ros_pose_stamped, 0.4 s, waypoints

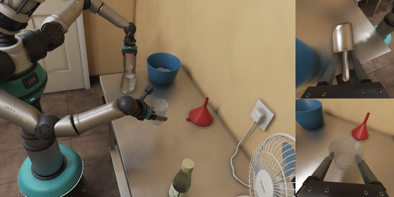R 537 219 928, 27 71 -65, 94 -35 0, 70. L 246 474 881, 28 -45 -84, -90 -44 -7, 42. Camera 769 -449 1634, -29 69 -66, 89 46 8
right_pose: {position: {x: 0.5370, y: 0.2186, z: 0.9281}, orientation: {x: -0.747, y: -0.516, z: -0.344, w: 0.239}}
right_gripper: {position: 0.0697}
left_pose: {position: {x: 0.2463, y: 0.4736, z: 0.8812}, orientation: {x: 0.810, y: -0.515, z: 0.252, w: 0.120}}
left_gripper: {position: 0.0417}

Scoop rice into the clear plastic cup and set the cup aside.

right_pose: {position: {x: 0.5458, y: 0.2097, z: 0.9235}, orientation: {x: -0.758, y: -0.500, z: -0.349, w: 0.232}}
right_gripper: {position: 0.0639}
left_pose: {position: {x: 0.2492, y: 0.4666, z: 0.8712}, orientation: {x: 0.811, y: -0.516, z: 0.251, w: 0.119}}
